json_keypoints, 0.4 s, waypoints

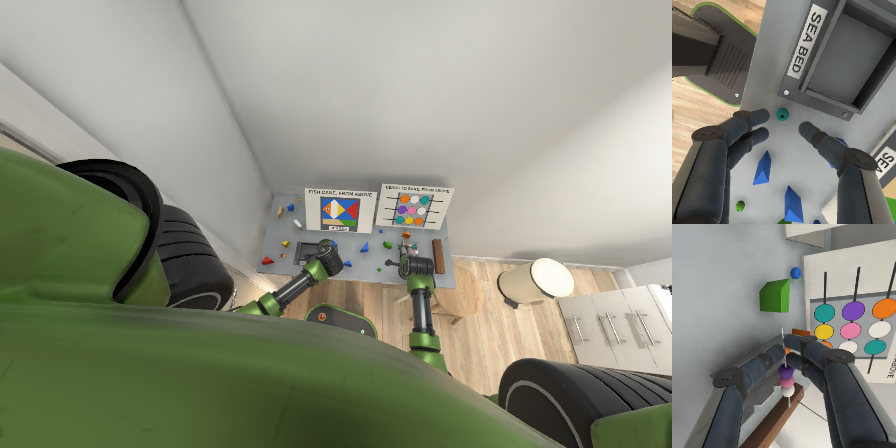R 473 -145 60, 75 14 -64, 63 12 76, 0, tips 0 -7 146, 12 8 147, -12 8 147. L 339 141 46, 0 0 -100, 87 49 0, 32, tips 0 25 146, 12 -24 147, -12 -24 147. Base. Camera 90 20 957, 42 14 -90, 32 -95 0
{"right": {"points": [383.1, -162.2, 137.1, 466.9, -146.4, 52.1, 479.6, -143.9, 67.4], "thumb": [0.0, -7.4, 146.2], "index": [11.5, 7.9, 147.0], "middle": [-11.5, 8.0, 146.9]}, "left": {"points": [338.6, 140.9, 165.7, 361.1, 154.0, 45.8, 316.1, 128.3, 45.7], "thumb": [0.0, 25.0, 145.6], "index": [11.5, -24.0, 146.9], "middle": [-11.5, -23.9, 146.9]}, "base": [0.0, 0.0, 0.000]}

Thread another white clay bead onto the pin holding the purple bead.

{"right": {"points": [385.2, -173.2, 128.3, 467.6, -147.3, 44.3, 480.5, -146.6, 59.6], "thumb": [0.0, -2.0, 144.2], "index": [11.5, 3.4, 145.4], "middle": [-11.5, 3.2, 145.0]}, "left": {"points": [338.8, 140.9, 165.7, 361.2, 153.8, 45.8, 316.4, 128.3, 45.7], "index": [11.5, -23.5, 146.8], "middle": [-11.5, -24.0, 146.9]}}
